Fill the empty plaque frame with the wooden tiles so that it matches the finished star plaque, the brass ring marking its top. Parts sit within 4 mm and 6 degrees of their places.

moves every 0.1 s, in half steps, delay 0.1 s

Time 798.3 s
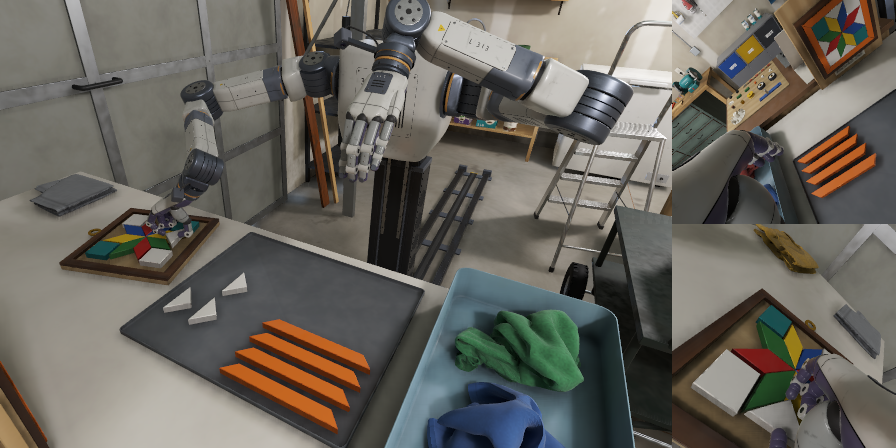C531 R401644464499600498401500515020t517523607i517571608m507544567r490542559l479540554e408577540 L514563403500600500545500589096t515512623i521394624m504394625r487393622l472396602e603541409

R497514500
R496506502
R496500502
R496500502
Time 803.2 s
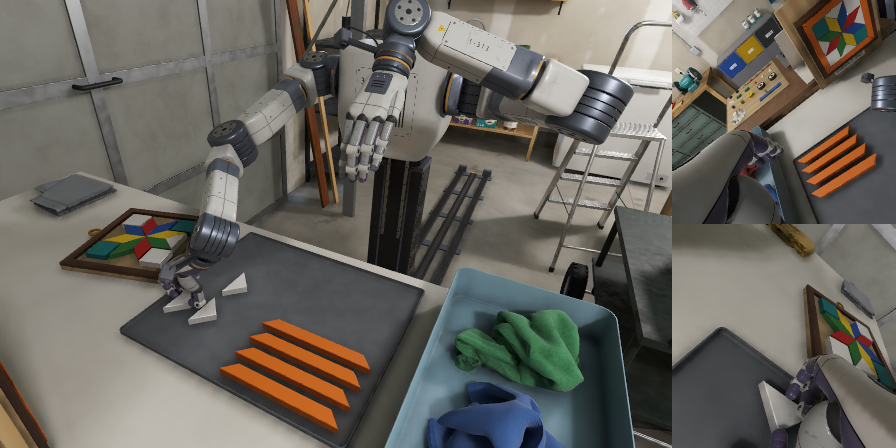C531 R425650410500600500412500547020t516523607i517571608m506543574r490540566l479539559e442587480 L514563403500600500545500589096t515512623i521394624m504394625r487393622l472396602e603541409

Rt500499499i501497498m500500499r500501499l500501499
Rt500501498i501494497m500500497r500500497l501500498
R500496500t500502498l501500497
R500488500t501505498i501494498m500500497r500500497l501500497e494488498
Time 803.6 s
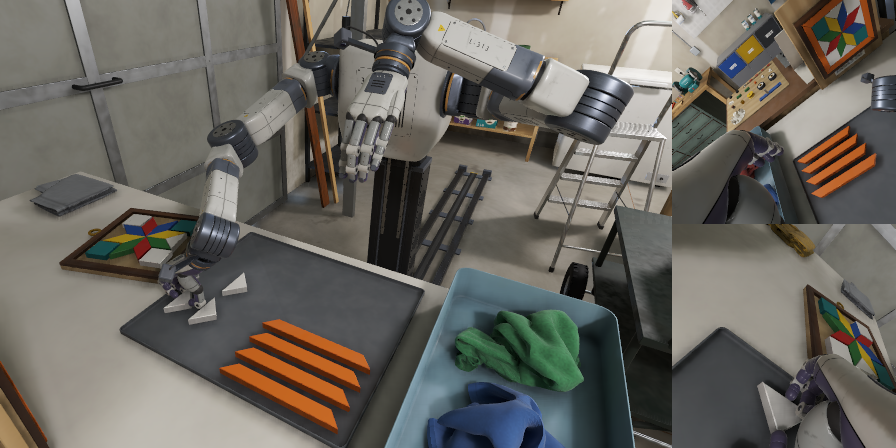C531 R425650411500600500412500547020t517521607i517570607m507543572r490540564l479539558e442587480 L514563403500600500545500589096t515512623i521394624m504394625r487393622l472396602e603541409

R496474505t500505498m500500497r500500497
R489458511500498500500i501493498m500500497r500500497l500500498
R476456524501496498500m500500497r500500497l500500498
R459466539500494500500
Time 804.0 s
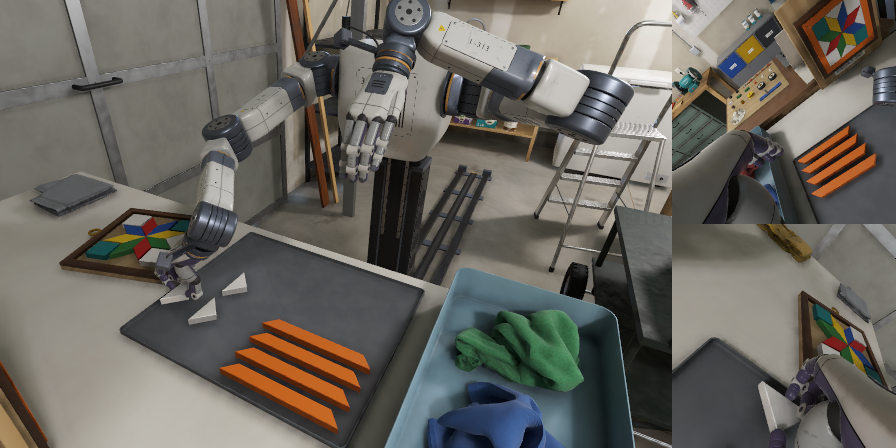C531 R423643412500600500411500546020t517522607i517570608m507543568r490540560l479539555e439584482 L514563403500600500545500589096t515512623i521394624m504394625r487393622l472396602e603541409

R443478554500492500500m500500497r500501497l500501498
R434488565500492500500
R428494570501490498500m500500497l500501498e435486577
R428498570501490498500
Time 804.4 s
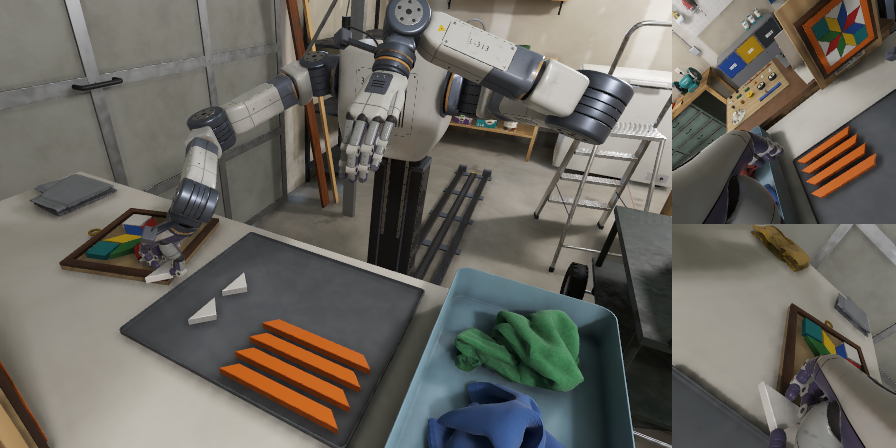C531 R411639424500600500409500541020t517522607i517570608m507544565r491541557l479540553e426583494 L514563403500600500546500589096t515512623i521394624m504394625r487393622l472396602e604541409

R426500572500490500500m500501498r499501499l500501499
R429500572500490500500
R425500574500490500500
R426500572500490500500t498504499m500501499r500502499l500501499
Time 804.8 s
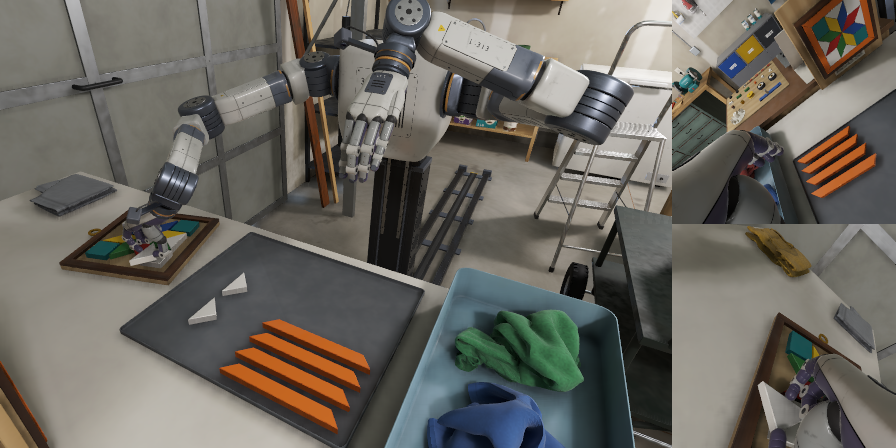C531 R395639440500600500406500534020t517522607i517570608m507544563r490541557l478541551e416580511 L514563403500600500545500589096t515512623i521394624m504394625r487393622l472396602e603541409

R428500570500490500500e471478579
R428500570500490500500
R426500572500490500500
R428502570500490500500
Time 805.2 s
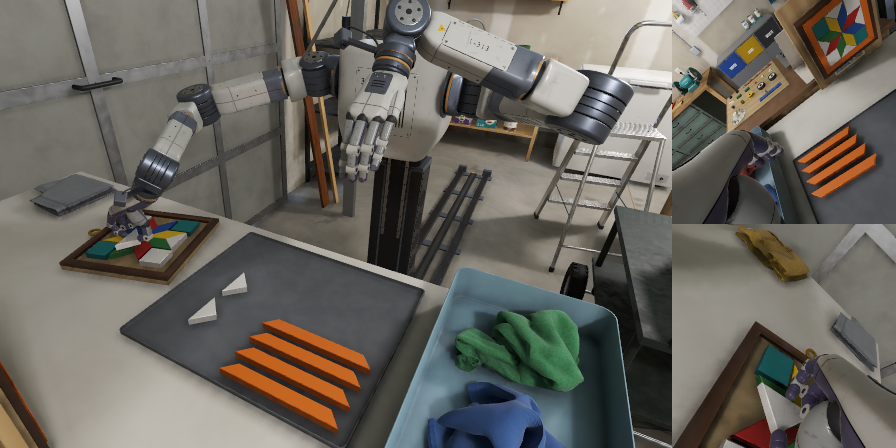C531 R380639455500600500404500526021t516522607i517570608m507545562r490543556l478542551e409576528 L514563403500600500545500589096t515512623i521394624m504394625r487393622l472396602e603541409

R430506567500490500500
R439510559500492500500
R453512547500494500500
R469512529499496502500
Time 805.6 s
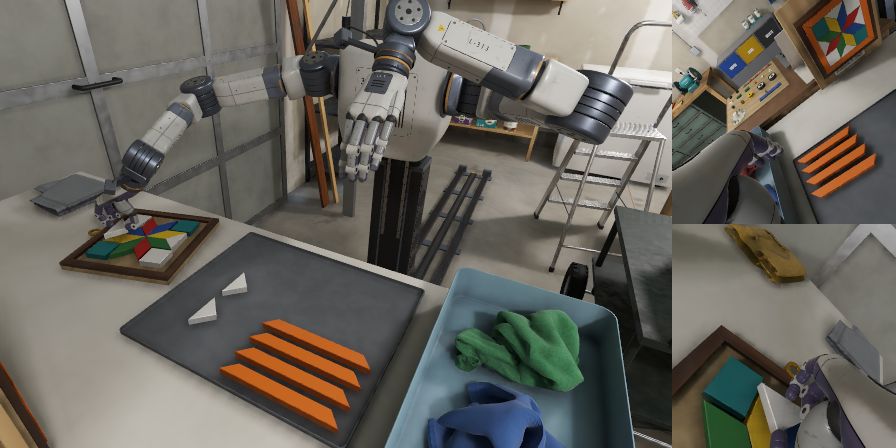C531 R366641469501600500402500520021t516522607i517570608m507545562r490543556l478542550e407574542 L514563403500600500546500589096t515512623i521394624m504394625r487393622l472396602e603541409

R485510516
R494506508
R496502502
hold
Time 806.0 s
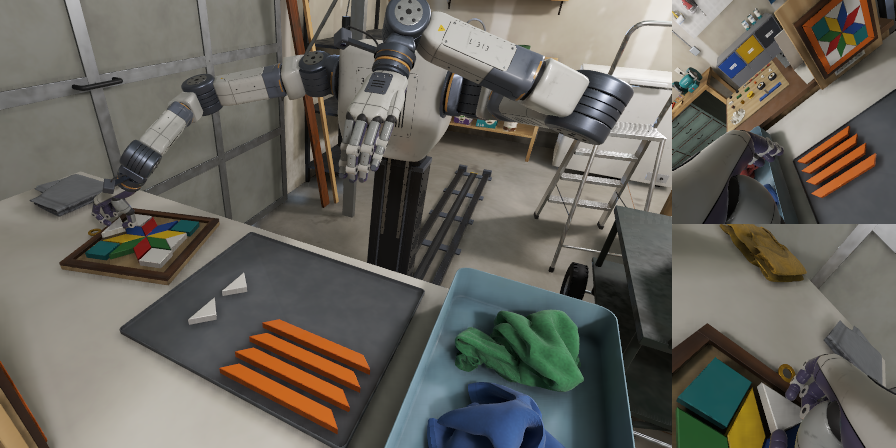C531 R363642472500600500402500519021t516522607i517570608m507545562r490543556l478542550e407574546 L514563403500600500545500589096t515512623i521394624m504394625r487393622l472396602e603541409

hold
hold
R502508501497502500500
R502514501494502501500
R502518501
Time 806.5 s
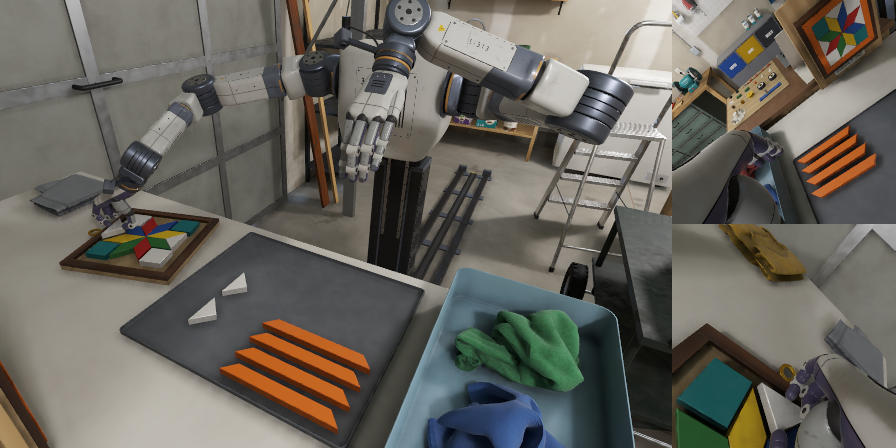C531 R363644472500600498402500520021t516522607i517570608m507545562r490543556l478542550e408574546 L514563403500600500545500589096t515512623i521394624m504394625r487393622l472396602e603541409

R500518500
R501512498
R504506498
hold
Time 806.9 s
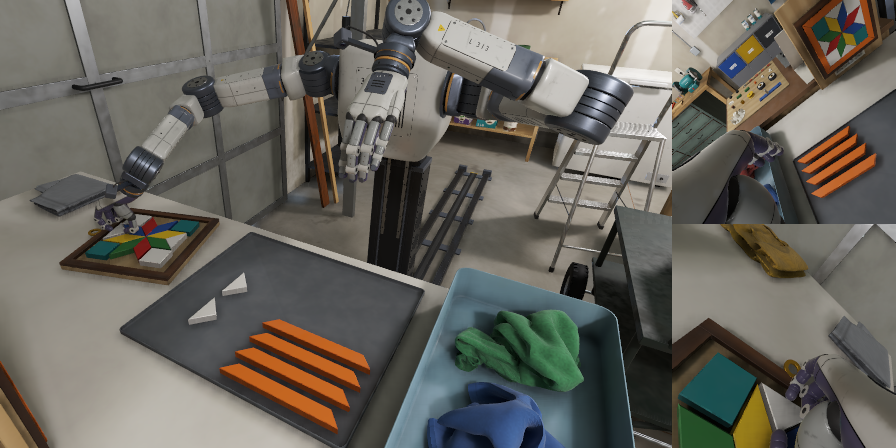C531 R363646472500600497402500520021t516522607i517570608m507545562r490543556l478542550e408575546 L514563403500600500545500589096t515512623i521394624m504394625r487393622l472396602e603541409

R503500500
R503500500
hold
hold
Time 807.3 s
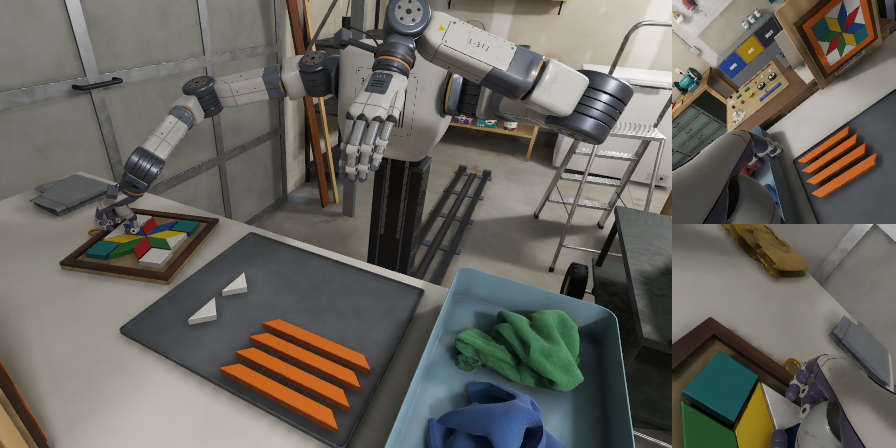C531 R364647472499600497402500520021t516522607i517570608m507545562r490543556l478542550e408575546 L514563403500600500545500589096t515512623i521394624m504394625r487393622l472396602e603541409

hold
Rt500502499i501496499
Rt499500500i500499500
Rt500498500i500502500
Rt498495500i499505500
Rt499494500i499508499m500499503r500499502l500499501
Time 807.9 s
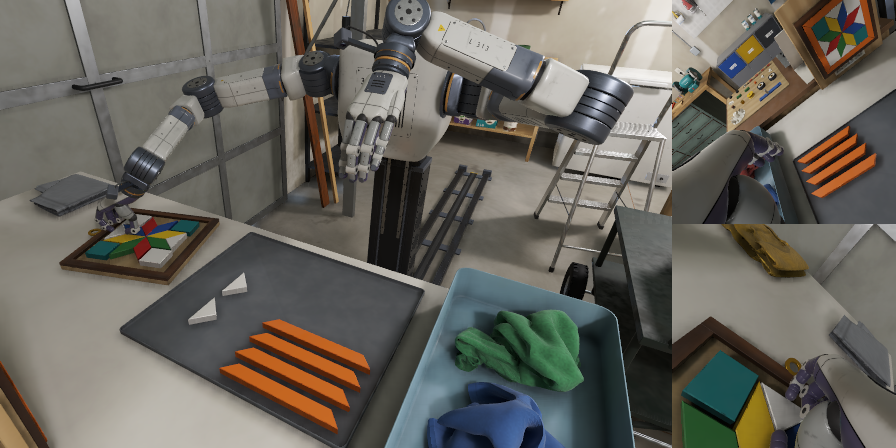C531 R364647472500600497402500520021t516521607i517570608m507545562r490543556l478542550e408575546 L514563403500600500545500589096t515512623i521394624m504394625r487393622l472396602e603541409

Rt500496500m500499506r500497504l501498505
Rr500499505l500498504
Ri500501500m500500506r500499503l501498504
R500496500m500500506r500501504l500499504
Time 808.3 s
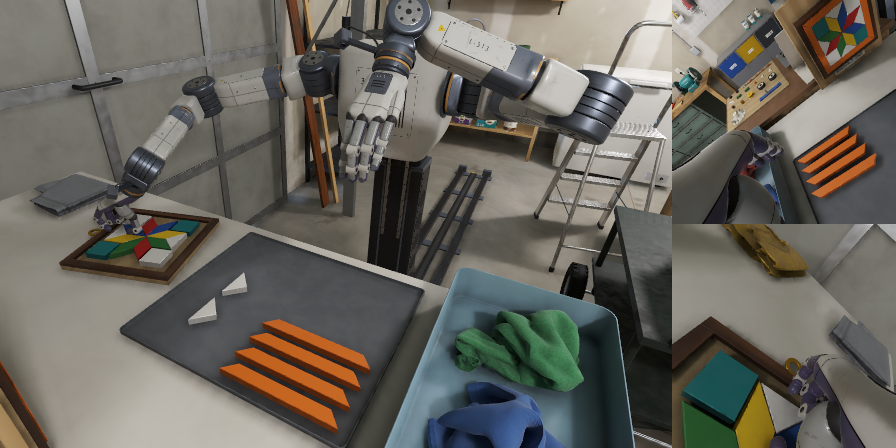C531 R364647472500600497402500520030t515516607i516578607m507544567r490541559l478540554e408575546 L514563403500600500545500589096t515512623i521394624m504394625r487393622l472396602e603541409

R500488500e497488500
R502480497500502500500m500499503r500501503l500501503
R511476489r500500502l501500502
R527478475500502500500m500500501
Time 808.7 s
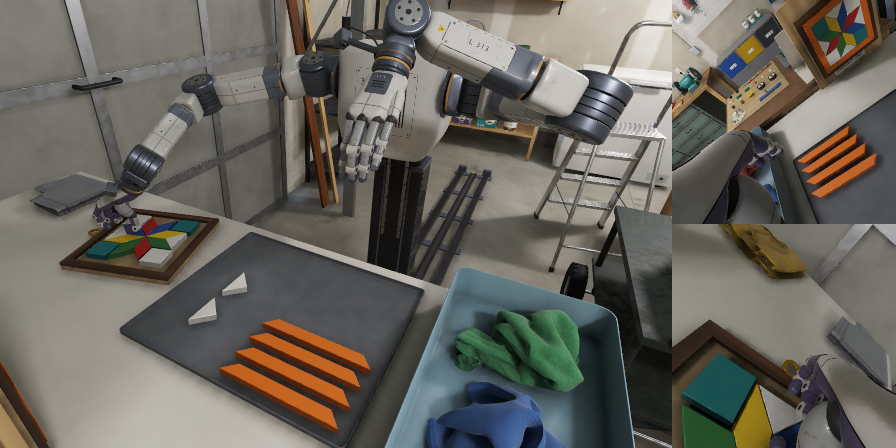C531 R364644471499600497402500520030t516516607i516578607m507544573r490542563l478539558e407573546 L514563403500600500545500589096t515512623i521394624m504394625r487393622l472396602e603541409

R546484460500504500500r500499501
R561490444500506500500
R572496434503508500500r500499501
R579498427503508500500
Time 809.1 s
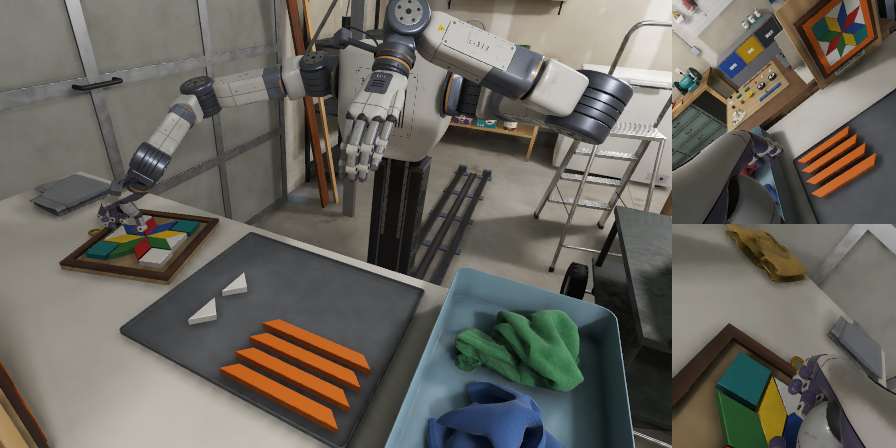C531 R373641464499600497403500523030t516516607i516578607m506544574r490541565l479539559e408575540 L514563403500600500545500589096t515512623i521394624m504394625r487393622l472396602e603541409

R581500429500508500500e516518421
R580500430500508500500e519512421
R580500430501510498500
R579500427501510498500
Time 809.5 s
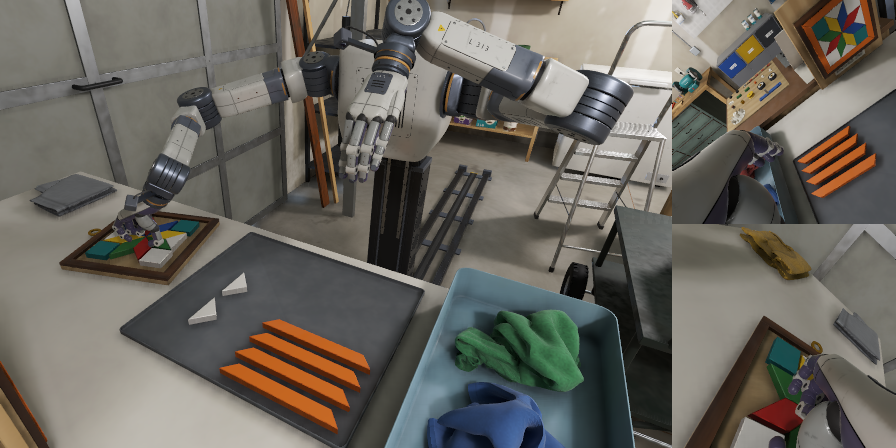C531 R389641448499600498404500529030t516516607i516578607m506544574r490540566l479539559e411579524 L514563403500600500545500589096t515512623i521394624m504394625r487393622l472396602e603541409

R579500427501508498500
R581500429503508500500
R581500429502508501500e550508412
R580500430500508500500e554504418
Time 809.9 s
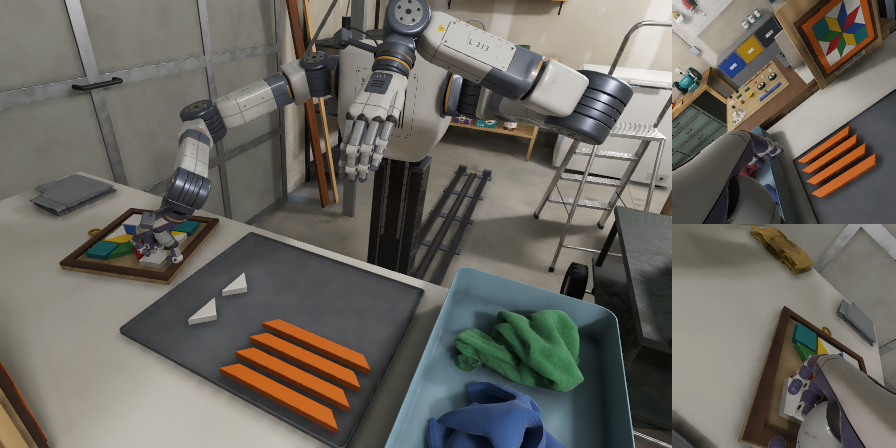C531 R407640433500600499407500536030t516516607i516578607m506544574r490540566l479539559e419583506 L514563403500600500545500589096t515512623i521394624m504394625r487393622l472396602e603541409

R578500429500508500500e561504418
R581502429501508498500e570504420
R581504429501508498500e578502419
R576508432500508500500e582500427
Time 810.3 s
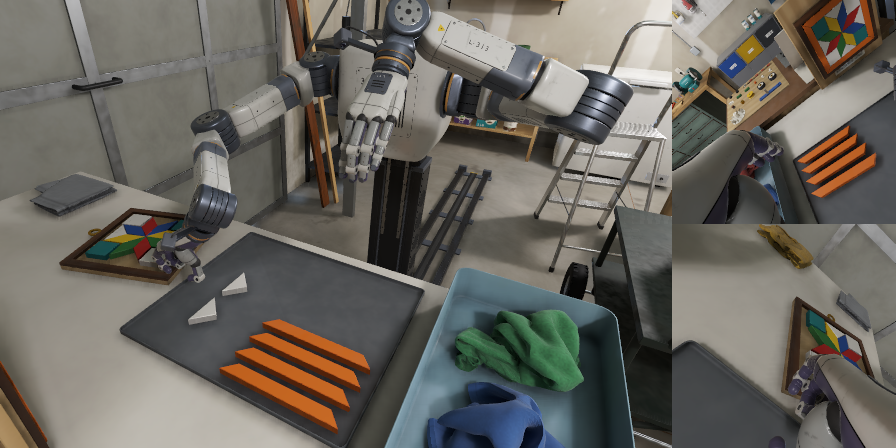C531 R423641417500600500409500541030t516516607i516578607m506544574r490540566l479539559e432584488 L514563403500600500545500589096t515512623i521394624m504394625r487393622l472396602e603541409

R567514440500506500500e583500435
R552518452500504500500e574500451
R535520469500504500500
R518516484
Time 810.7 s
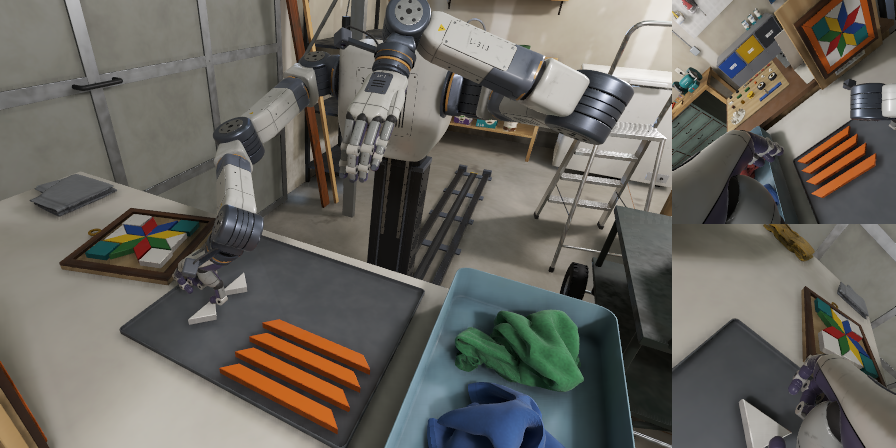C531 R438643404500600500411500546030t516516607i516578607m506544574r490540566l479539559e449583474 L514563403500600500545500589096t515512623i521394624m504394625r487393622l472396602e603541409

R508508493
hold
hold
hold
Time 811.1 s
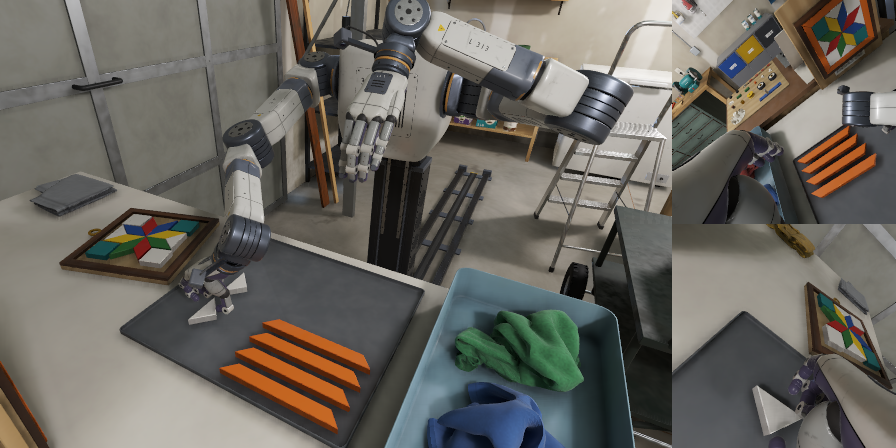C531 R440645402500600500412500547030t516516607i516578607m506544574r490540566l479539559e454584471 L514563403500600500545500589096t515512623i521394624m504394625r487393622l472396602e603541409

R500512500
R500522500
R500524500
R500516500499500502500
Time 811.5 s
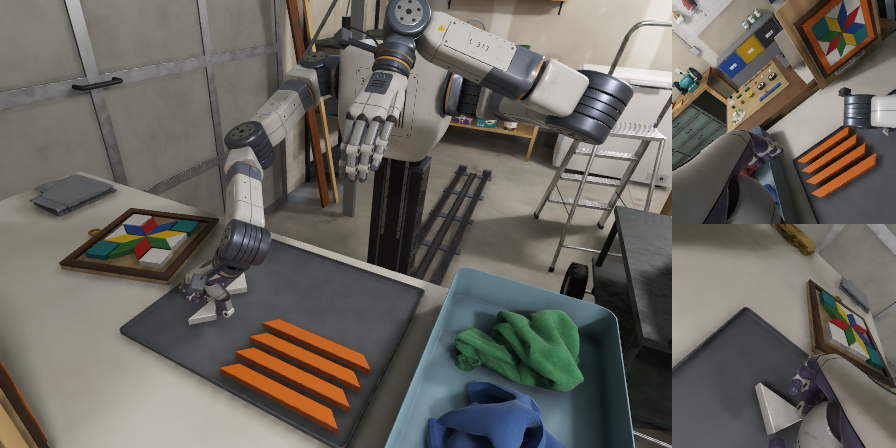C531 R440648402500600501412500547030t516516607i516578607m506544574r490540566l479539559e454585471 L514563403500600500545500589096t515512623i521394624m504394625r487393622l472396602e603541409

R500508500
hold
hold
Rt501503499i501494500
Rt501511499i501488500
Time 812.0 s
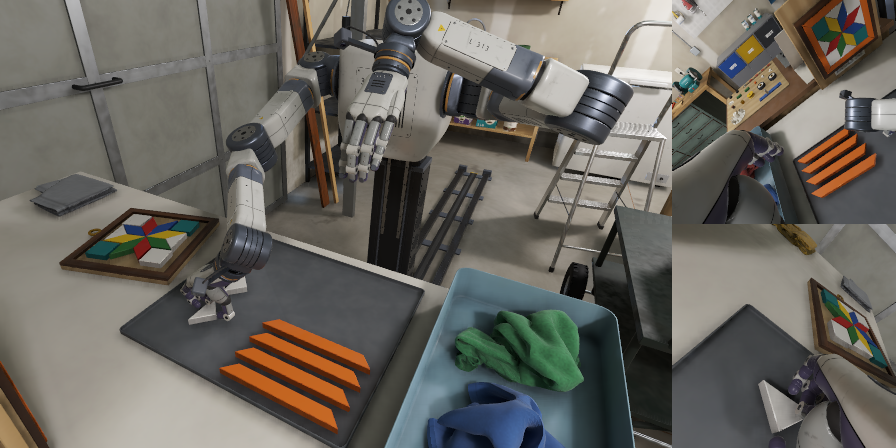C531 R440650402500600500412500547030t516516607i516578607m506544574r490540566l479539559e455586471 L514563403500600500545500589096t515512623i521394624m504394625r487393622l472396602e603541409

Rt501512499i501488500
Rt500502500i500500499
Rt500503498i500499498m500500497r500500498l500501498
Rr500500497l500500497
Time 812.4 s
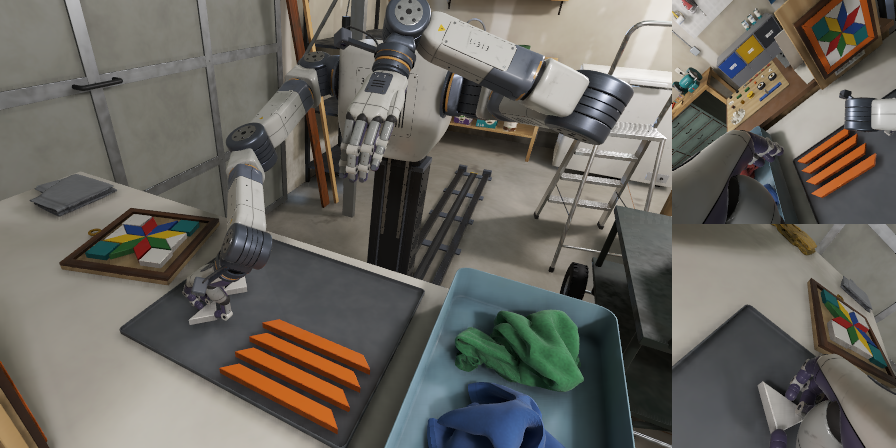C531 R440650402499600500412500547020t516522607i517570608m506544574r490540566l479539559e455586471 L514563403500600500545500589096t515512623i521394624m504394625r487393622l472396602e603541409

Rt501504499i501496499m500500497
R500492500t501505499i501495499m500500497r500500497l501500497
R499480502i501494499m500500497r500500497
R492464504500494500500t500506499m500500497l501501498
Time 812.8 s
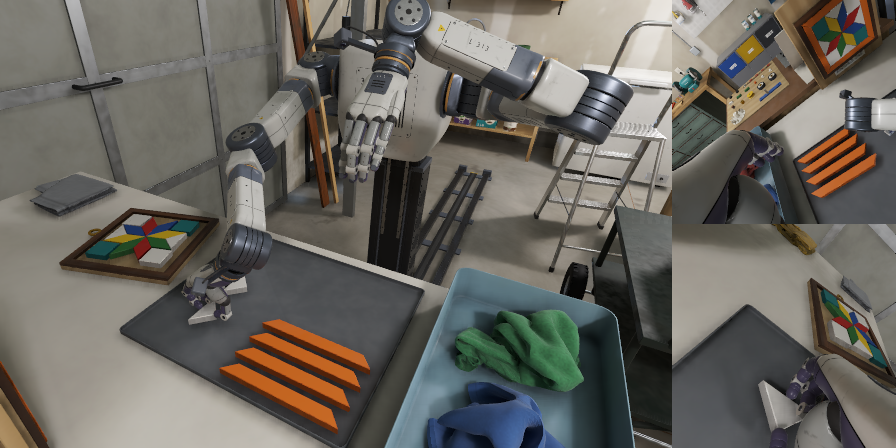C531 R440649402500600500412500547020t517523606i517571607m507544571r490540563l479539556e455586471 L514563403500600500545500589096t515512623i521394624m504394625r487393622l472396602e603541409

R483454512500484500500m500500497r500500497l500500498
R466460524500472500500
R451474538501458498500m500500497r500501497l500500498e405488563
R436486547501448498500e397484580
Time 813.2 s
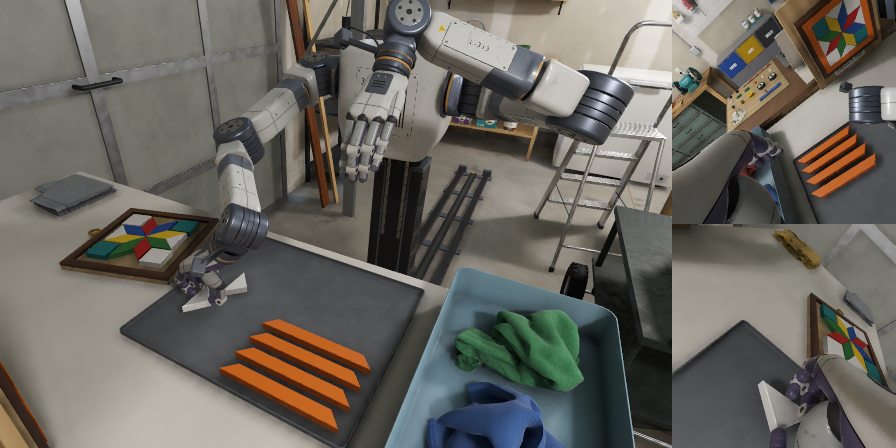C531 R436641405499600500407499536020t517523607i517571608m507544567r491540559l479540554e445584477 L514563403500600500545500589096t515512623i521394624m504394625r487393622l472396602e603541409

R430490552500440500500m500500497l500501498
R428494553498436499500m500501498r499501499
R429498556500436500500
R429500556500438500500
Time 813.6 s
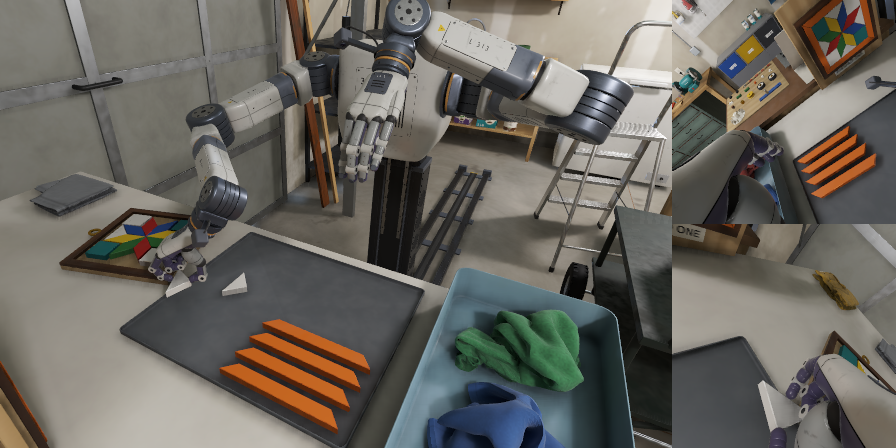C531 R422639415500600500400500495020t517523607i517571608m507544564r490541557l479540552e424580496 L514563403500600500546500589096t515512623i521394624m504394625r487393622l472396602e603541409

R427502555500438500500r500501499l500501500
R428500553500438497500e451470612
R425500554498436499500e461468609
R427498552498438499500e473472603
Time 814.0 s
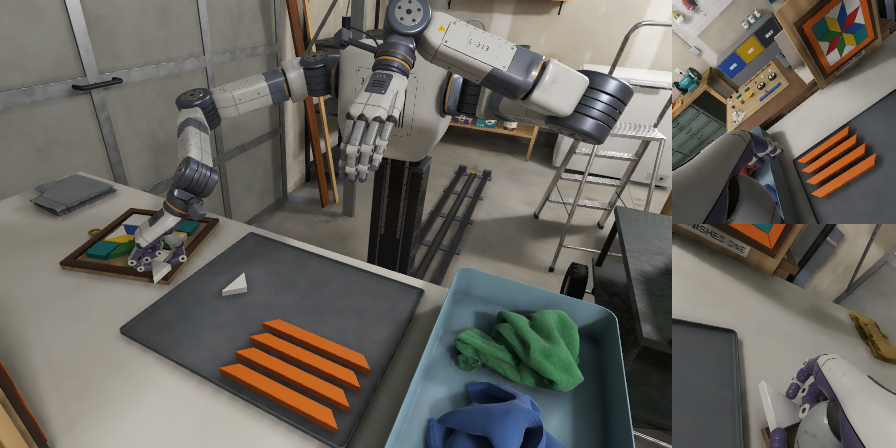C531 R407639427500600500413500450020t517523607i517571608m507545563r490542556l478541551e411576520 L514563403500600500545500589096t515512623i521394624m504394625r487393622l472396602e603541409

R427500555500438500500e482474592
R428502553500438500500
R430504552498440499500
R433506547498446499500e497480543
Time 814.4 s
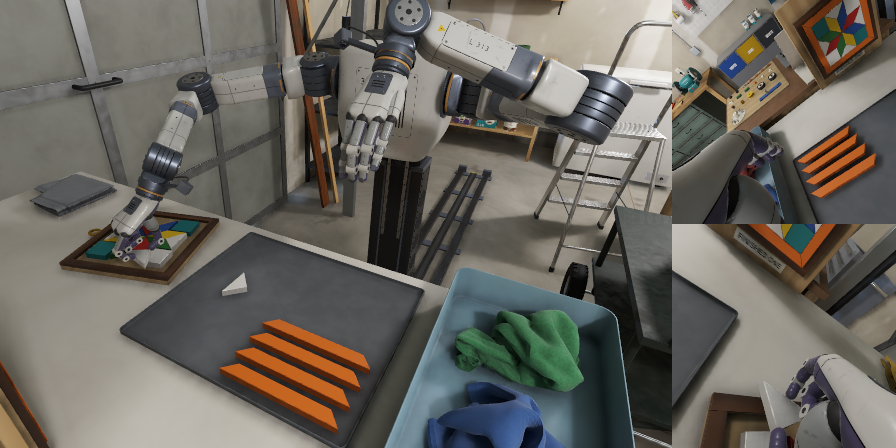C531 R392639439500600501445501417020t517523607i517571608m507545563r490543556l478541551e407570540 L514563403500600500545500589096t515512623i521394624m504394625r487393622l472396602e603541409

R438510541500450500500
R456510527499464502500
R474512518499478502500
R488508509500490500500
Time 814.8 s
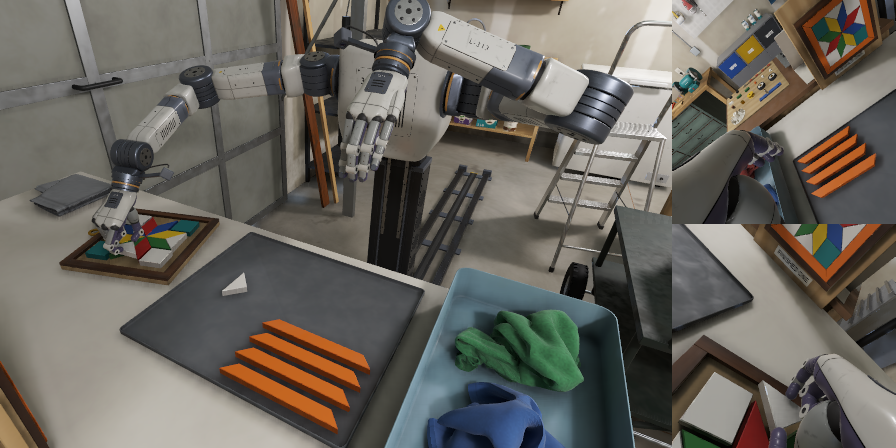C531 R380641448500600500476500403020t517523607i517571608m507545563r490543556l478541551e407568546 L514563403500600500545500589096t515512623i521394624m504394625r487393622l472396602e603541409

R495506504500496500500
R499502502500498500500
hold
hold
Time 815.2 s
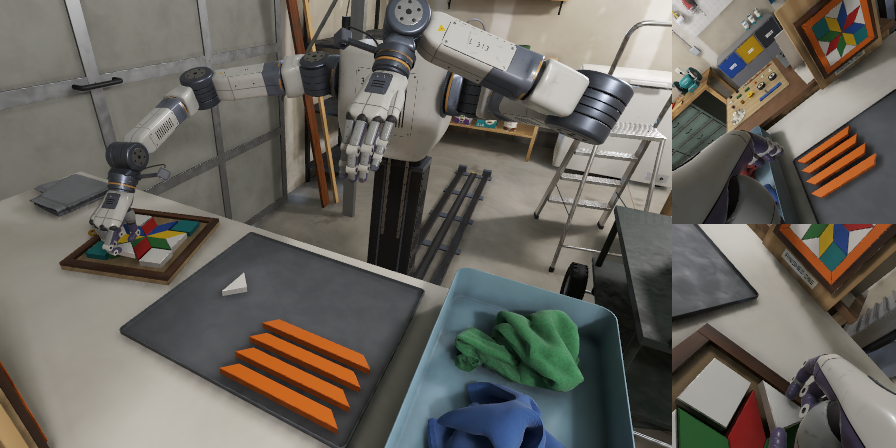C531 R378642449500600500482500402020t517523607i517571608m507545563r490543556l478541551e407569546 L514563403500600500545500589096t515512623i521394624m504394625r487393622l472396602e603541409

hold
R498508499500498497500
R497514500500496497500
R497520500500496497500
R500518500
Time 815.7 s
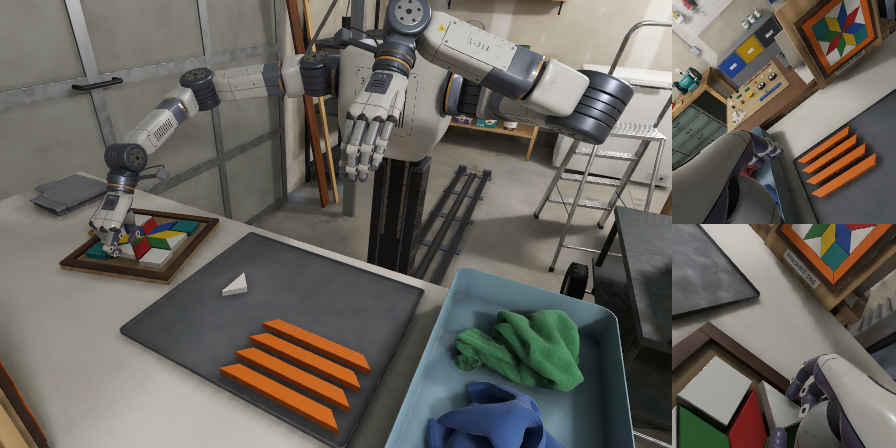C531 R378644449501600500483500401020t517523607i517571608m507545563r490543556l478541551e407570546 L514563403500600500545500589096t515512623i521394624m504394625r487393622l472396602e603541409

R503512502
R502504504
R501502506
hold
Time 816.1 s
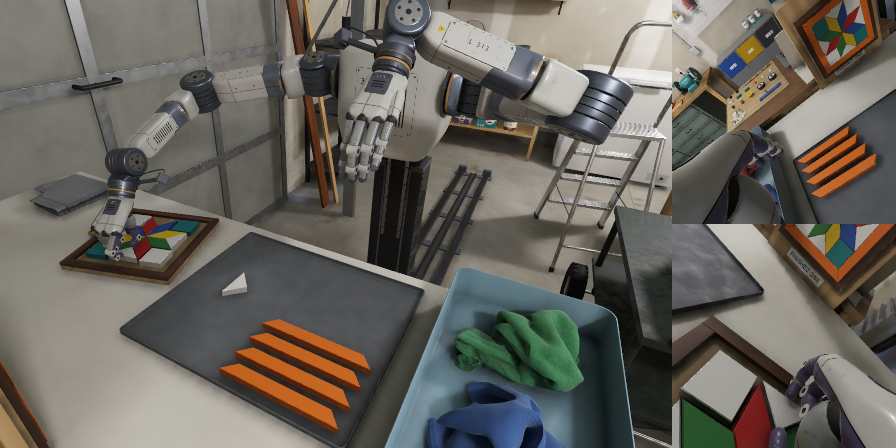C531 R378647449502600500484500401020t517523607i517571608m507545563r490543556l478541551e407571545 L514563403500600500545500589096t515512623i521394624m504394625r487393622l472396602e603541409

R500502503
hold
Rt499506498i501494498
hold
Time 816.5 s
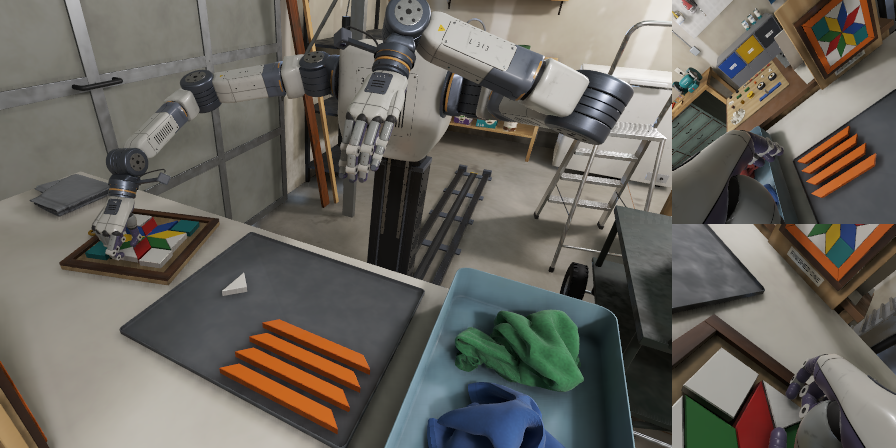C531 R378647450502600500484500401020t517523607i517571608m507545563r490543556l478541551e407571546 L514563403500600500545500589096t515512623i521394624m504394625r487393622l472396602e603541409

hold
Rt500503499i501497499
Rt501500500i500499500
Rt500498500i499502500
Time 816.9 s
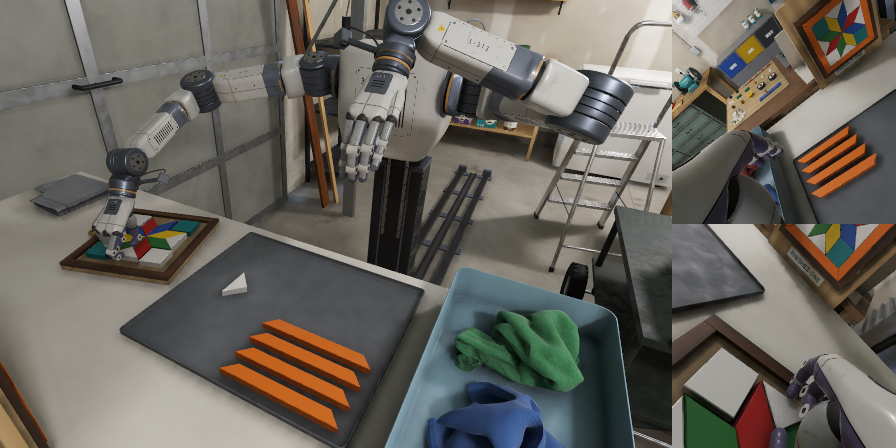C531 R378647450502600500484500401020t517523607i517571608m507545563r490543556l478541551e407571546 L514563403500600500545500589096t515512623i521394624m504394625r487393622l472396602e603541409

Rt499495500i499505500
Rt499493501i499507500m500499503r500499502l500499501
Rt499495500m500499506r500499504l500499504
Rl500499503
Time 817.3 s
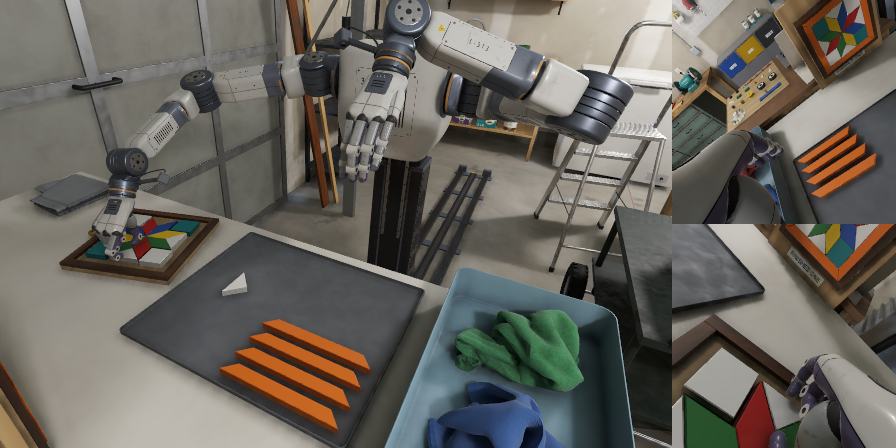C531 R378647450502600500484500401026t516519607i516575608m507545564r490542557l478541551e407571546 L514563403500600500545500589096t515512623i521394624m504394625r487393622l472396602e603541409

Rm500500506r500499506l501499506
R500496500m500500505r500499505l501499504
R500488500m500500504r500499505l501499504
R507480498500496500500m500500503r500500502
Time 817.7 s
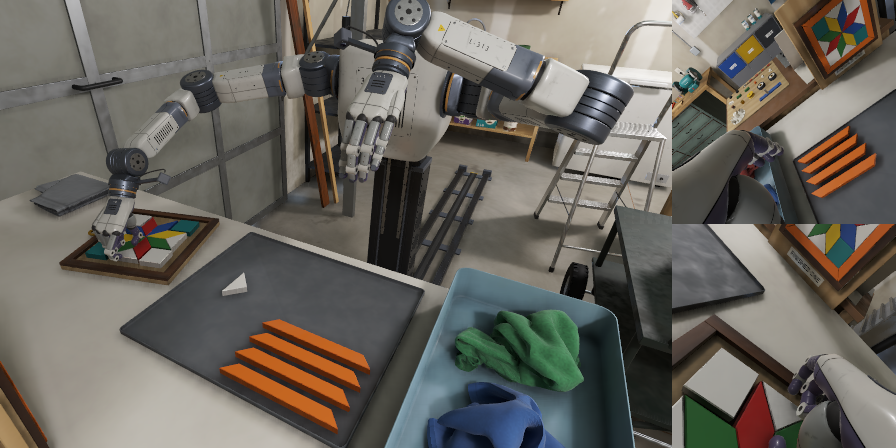C531 R378647450502600500484500401030t516516607i516578608m507544571r490541563l479539557e407571546 L514563403500600500545500589096t515512623i521394624m504394625r487393622l472396602e603541409

R518476494500492500500r500500502
R538476487500482500500r500500501
R564482476500468500500
R587490469500458500500e499498482
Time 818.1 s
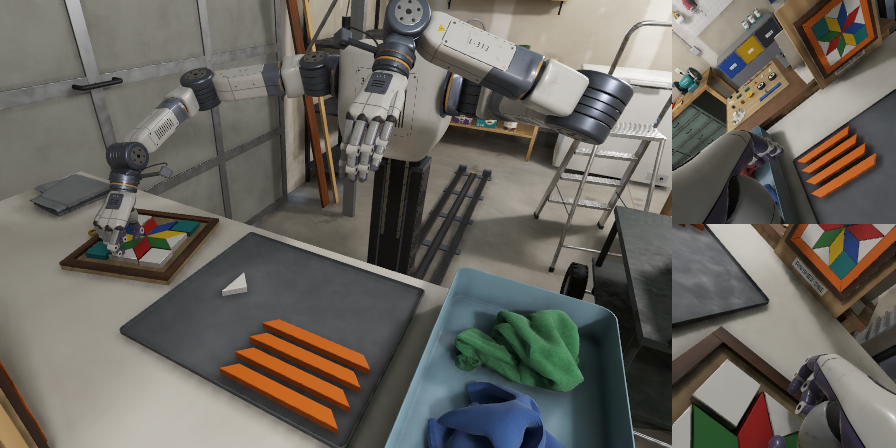C531 R382642448502600500491500400030t516516607i516578608m507544574r490540566l479539559e407570547 L514563403500600500545500589096t515512623i521394624m504394625r487393622l472396602e603541409

R605496465500450500500
R613498462499444502500
R616500461500444500500
R618500460500444500500
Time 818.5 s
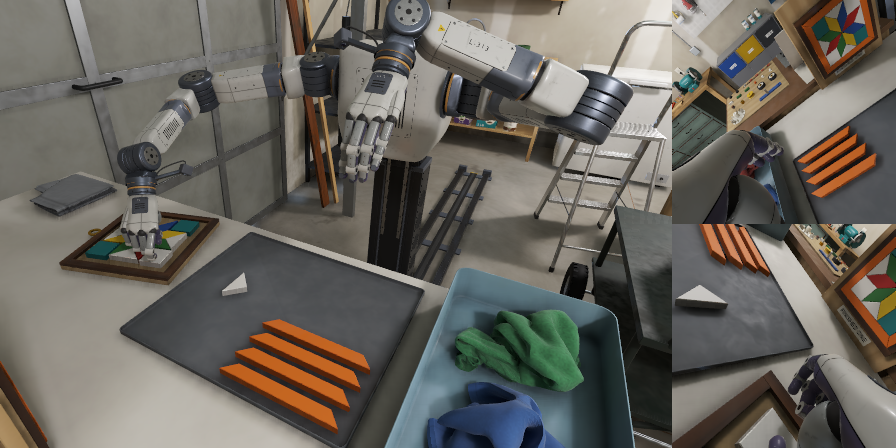C531 R403641441501600500526500403030t516516607i516578608m507544574r490540566l479539559e407571541 L514563403500600500545500589096t515512623i521394624m504394625r487393622l472396602e603541409

R618500460500444500500e509512436
R615502460500444500500
R615504460500444500500
R609510463500446500500
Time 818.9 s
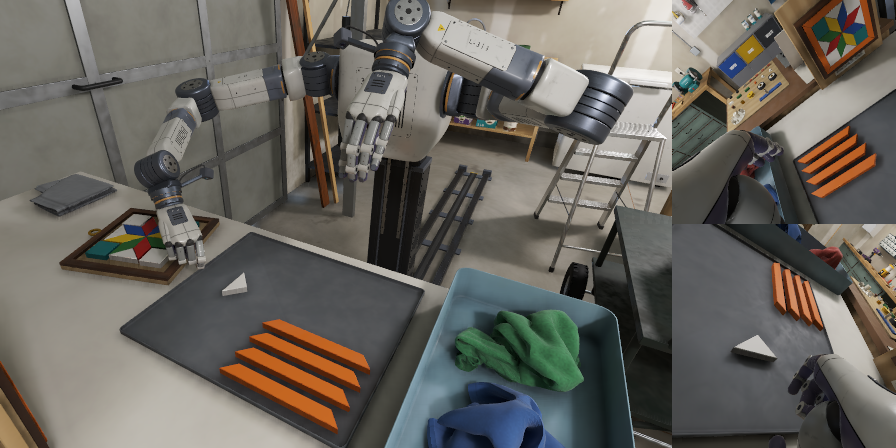C531 R428641432500600500562500422030t516516607i516578608m507544574r490540566l479539559e409574528 L514563403500600500545500589096t515512623i521394624m504394625r487393622l472396602e603541409

R597514466500452500500e526518427
R576518473500464500500e525516441
R550520481500476500500e521514460
R526516492500486500500e513510477
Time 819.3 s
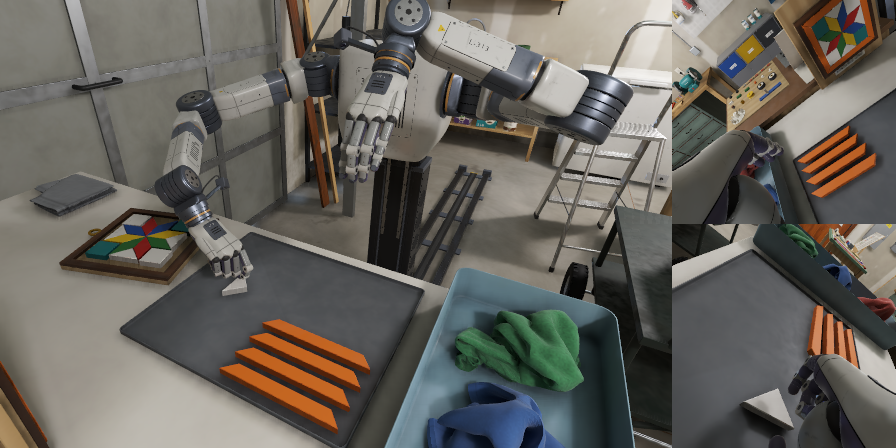C531 R448643425500600500585500448030t516516607i516578608m507544574r490540566l479539559e414578513 L514563403500600500545500589096t515512623i521394624m504394625r487393622l472396602e603541409

R510508497
hold
hold
hold
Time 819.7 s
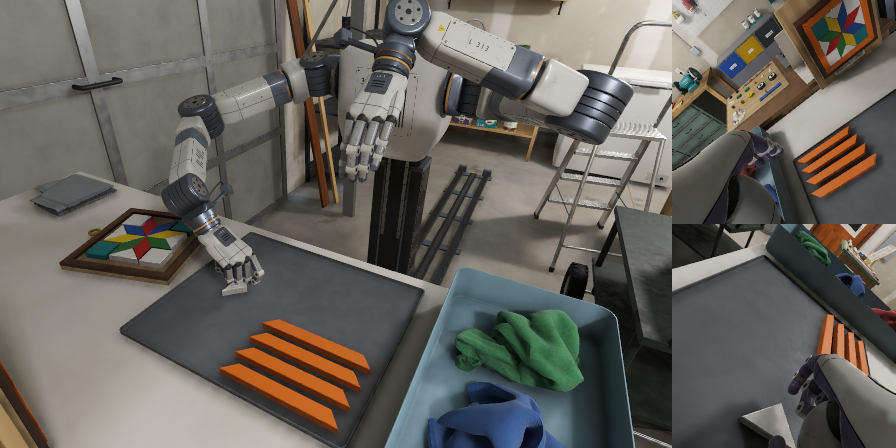C531 R452646424500600500589500453030t516516607i516578608m507544574r490540566l479539559e416580510 L514563403500600500545500589096t515512623i521394624m504394625r487393622l472396602e603541409

R499510502
R499520502
R500524500
R500518500
R500510500
